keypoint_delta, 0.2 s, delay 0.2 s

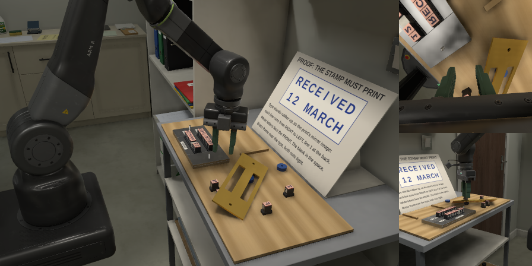R 65 472 817, -4 100 2, 98 4 -20, 33. Base. Camera 554, 0 46 89, 100 0 0

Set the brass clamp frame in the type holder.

R573509418450476535441503520 B500500500
